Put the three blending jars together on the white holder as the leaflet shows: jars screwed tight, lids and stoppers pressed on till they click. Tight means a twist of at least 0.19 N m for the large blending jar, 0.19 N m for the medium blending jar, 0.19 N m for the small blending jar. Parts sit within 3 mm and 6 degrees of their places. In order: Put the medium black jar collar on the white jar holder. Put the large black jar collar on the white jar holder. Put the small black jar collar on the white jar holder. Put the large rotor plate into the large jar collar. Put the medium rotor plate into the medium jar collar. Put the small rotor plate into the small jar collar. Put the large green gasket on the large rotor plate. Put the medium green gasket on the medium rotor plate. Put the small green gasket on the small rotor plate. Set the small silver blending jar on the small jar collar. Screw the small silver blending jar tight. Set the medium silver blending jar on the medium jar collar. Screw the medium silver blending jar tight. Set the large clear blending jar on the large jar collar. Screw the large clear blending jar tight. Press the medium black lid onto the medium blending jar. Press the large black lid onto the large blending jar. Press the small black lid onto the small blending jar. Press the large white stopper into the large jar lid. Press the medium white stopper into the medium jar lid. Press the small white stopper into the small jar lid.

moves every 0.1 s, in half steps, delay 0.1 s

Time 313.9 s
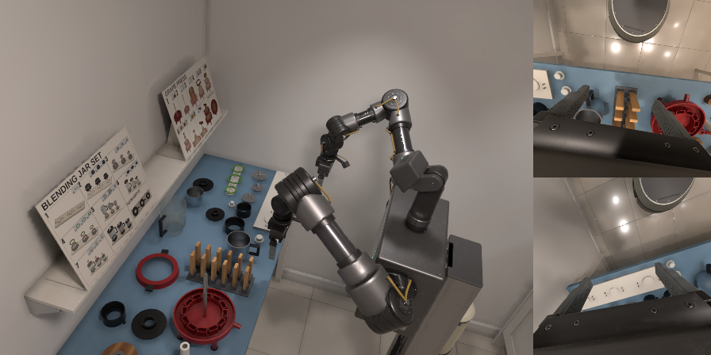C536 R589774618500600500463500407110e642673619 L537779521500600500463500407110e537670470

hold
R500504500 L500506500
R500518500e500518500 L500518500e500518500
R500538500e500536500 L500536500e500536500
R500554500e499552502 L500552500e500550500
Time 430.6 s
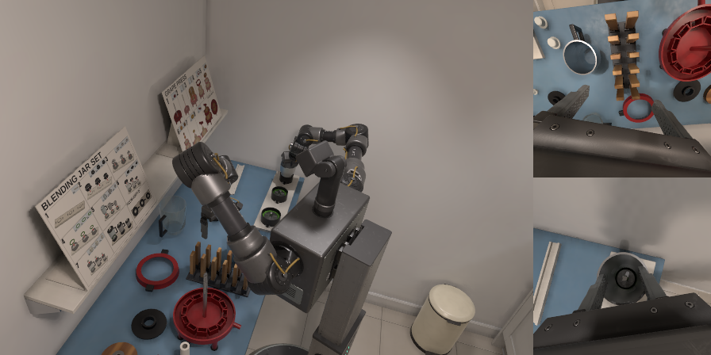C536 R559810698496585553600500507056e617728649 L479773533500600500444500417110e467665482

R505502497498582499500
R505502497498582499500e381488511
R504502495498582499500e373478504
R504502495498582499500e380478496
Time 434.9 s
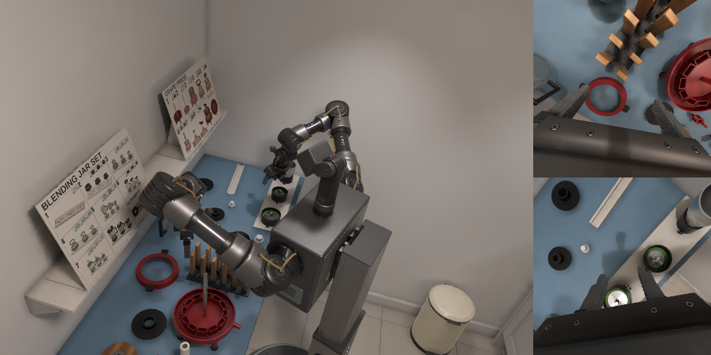C536 R530794635473593526567499574053e595706647 L453790526500600500519500402110e446686474

R455502396496414492500
R455502394496414492500
R455502396496414492500e442494492
R458502399496414492500
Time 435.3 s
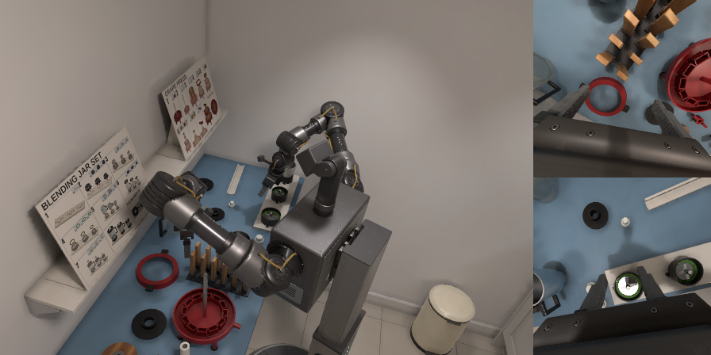C536 R522794615468595507518499598053e586706646 L453790526500600500519500402110e446686474

R461504398499414491500
R463504398500416492500
R461506398502414492500e400492473
R460504400502414494500e398490464
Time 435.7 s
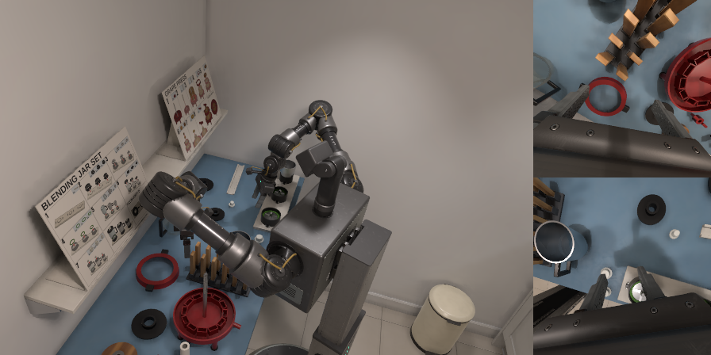C536 R515795596475596491462499593053e569704642 L453790526500600500519500402110e446686474

R461506402502414494500e396492457
R465508403504414495500e396494451
R467512404506416495500
R466512408505418497500
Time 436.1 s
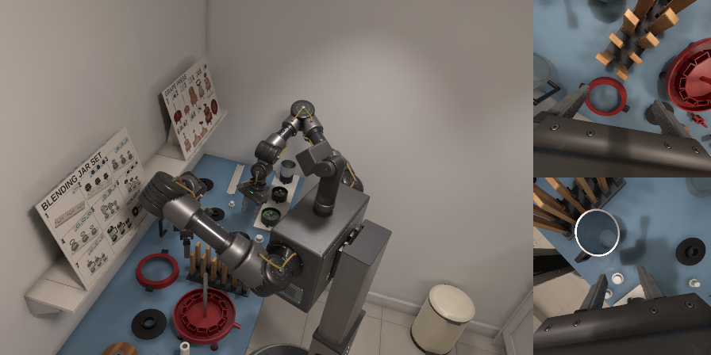C536 R509796577487597482418500557053e549703632 L453790526500600500519500402110e446686474

R467516417505424497500
R474522429505434497500
R479526445504448499500
R487528462504464501500
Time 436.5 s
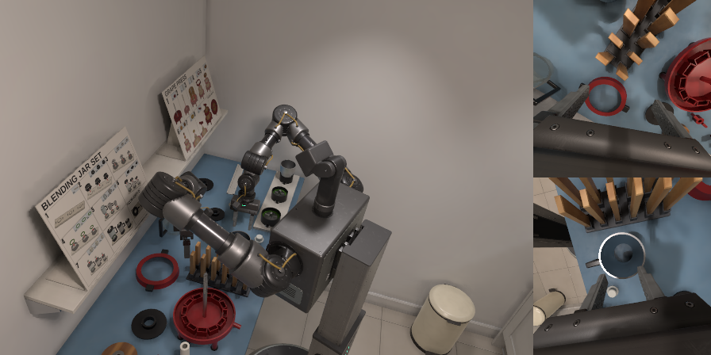C536 R503800561498598482401500513053e533704620 L453790526500600500519500402110e446686474

R493522481502480501500
R498512493
hold
hold
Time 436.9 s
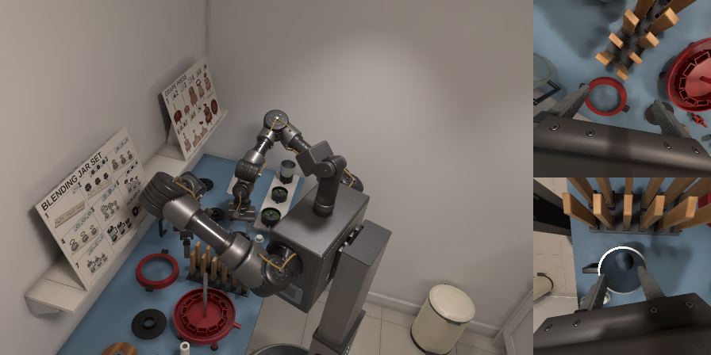C536 R502803557500599483400500500053e529706617 L453790526500600500519500402110e446686474

R500500500
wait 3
R502502501
hold
hold
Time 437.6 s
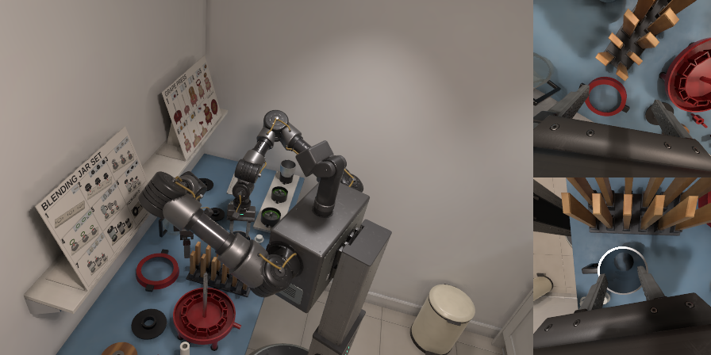C536 R502804558500599483400500500053e529707617 L453790526500600500519500402110e446686474

hold
R499508502500496500500
R499518504
R499530504500496500500e494516500
R499534502
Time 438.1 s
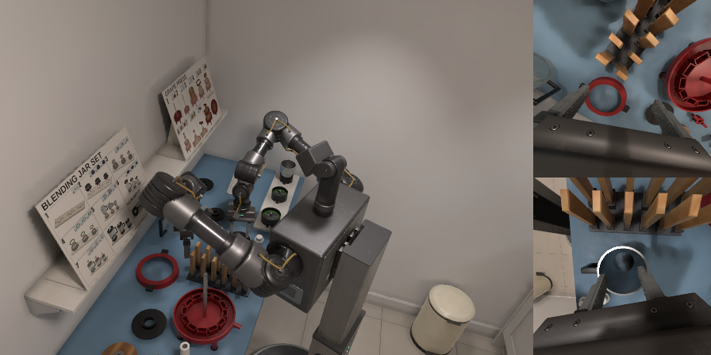C536 R502806558500599483400500499053e528709617 L453790526500600500519500402110e446686474

R502534501
R501530498
R500524500
R500518500500500500540
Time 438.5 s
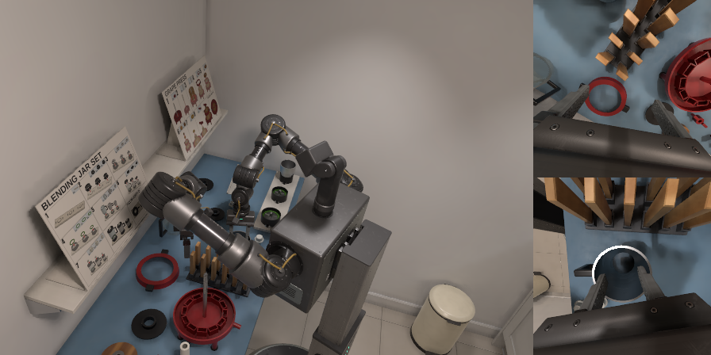C536 R502812558500599483400500498053e527713617 L453790526500600500519500402110e446686474

R500510500500502500540
R500504500500504500540
R500500500499504502539
hold
